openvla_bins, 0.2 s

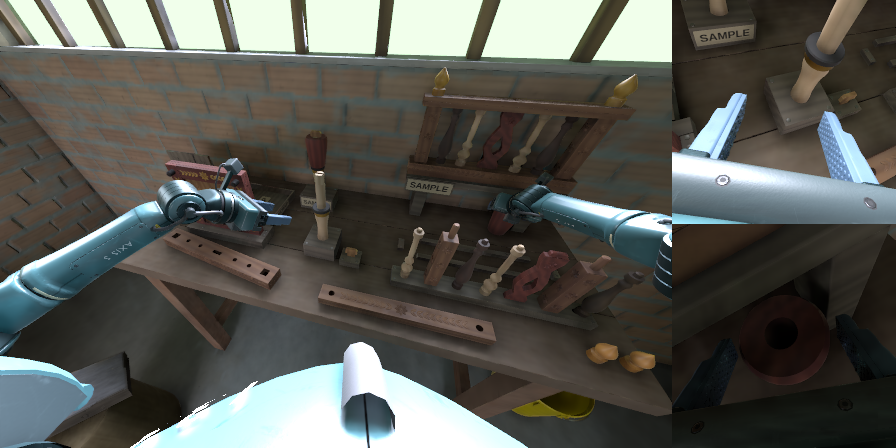R 549 -39 716, 42 7 91, 83 38 -41, 87. L -147 -27 560, 58 5 82, 71 47 -53, 65. Base. Camera 538, 0 -74 -67

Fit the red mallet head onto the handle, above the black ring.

129 128 130 128 128 128 202 128 128 128 128 128 128 150 128 128 128
